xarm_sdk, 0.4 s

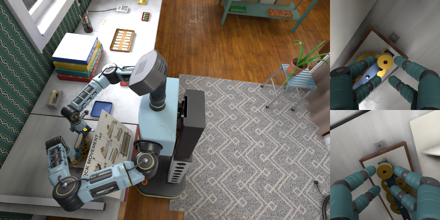R 530 -18 93, 0 0 -100, -94 35 0, 27, tips 19 -22 131, 19 22 131, -19 16 129, -19 -16 129. L 533 155 94, 0 0 -100, 76 65 0, 29, tips 19 22 131, 19 -23 132, -19 -14 128, -19 14 128. Base. Camera 59 430 1166, -1 -53 -85, -99 -9 7
right.set_servo_cartesian([530.3, -17.9, 93.3, 179.9, 0.3, -110.6])
right.set_gripper_position(209)
right.move_thumb(19.0, -22.1, 131.0)
right.move_index(18.6, 21.6, 131.1)
right.move_middle(-18.6, 16.2, 129.4)
right.move_ring(-18.6, -15.7, 129.3)
left.set_servo_cartesian([533.0, 155.2, 93.6, -179.7, -0.1, 130.9])
left.set_gripper_position(221)
left.move_thumb(18.8, 22.4, 131.1)
left.move_index(18.6, -22.9, 131.8)
left.move_middle(-18.6, -13.9, 128.2)
left.move_ring(-18.6, 13.9, 128.3)
base.move(0.0, 0.0, 0.0)

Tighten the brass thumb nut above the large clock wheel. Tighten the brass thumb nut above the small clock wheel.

right.set_servo_cartesian([512.4, -21.7, 93.7, 179.9, 0.1, -47.2])
right.set_gripper_position(215)
right.move_thumb(18.1, -22.1, 131.0)
right.move_index(18.6, 21.8, 131.1)
right.move_middle(-18.6, 21.1, 130.8)
right.move_ring(-18.6, -22.0, 131.3)
left.set_servo_cartesian([539.5, 174.3, 93.6, -179.8, 0.0, 194.3])
left.set_gripper_position(208)
left.move_thumb(18.8, 21.5, 131.1)
left.move_index(18.6, -21.9, 130.8)
left.move_middle(-18.6, -20.9, 130.7)
left.move_ring(-18.6, 20.9, 130.9)
base.move(0.2, 0.0, 0.0)
